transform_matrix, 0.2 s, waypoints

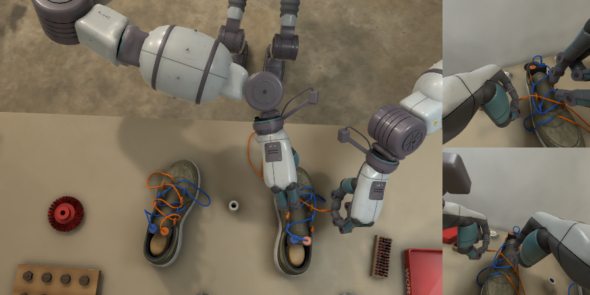R 824 134 132, 38 40 -83, 91 -1 41, 3, tips 21 41 153, 24 75 155, 8 54 93. L 836 240 79, 16 -30 -94, -97 -23 -9, 0, tips 24 -48 133, 28 -64 136, 9 -55 79. Base. Camera 980 5 1023, -27 -6 -96, -16 99 -1
right matrix: -0.154 0.912 0.380 0.824 0.914 -0.014 0.404 0.134 0.374 0.410 -0.832 0.132; gripper: 0.003; thumb: 0.021 0.041 0.153; index: 0.024 0.075 0.155; middle: 0.008 0.054 0.093
left matrix: 0.187 -0.970 0.158 0.836 -0.926 -0.227 -0.300 0.240 0.327 -0.091 -0.941 0.079; gripper: 0.000; thumb: 0.024 -0.048 0.133; index: 0.028 -0.064 0.136; middle: 0.009 -0.055 0.079
base: 0.000 0.000 0.000

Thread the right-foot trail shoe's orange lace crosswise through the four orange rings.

right thumb: 0.021 0.042 0.153; index: 0.024 0.076 0.155
left matrix: 0.162 -0.978 0.131 0.841 -0.960 -0.187 -0.208 0.253 0.228 -0.092 -0.969 0.091; thumb: 0.025 -0.052 0.131; index: 0.029 -0.060 0.133; middle: 0.009 -0.055 0.080
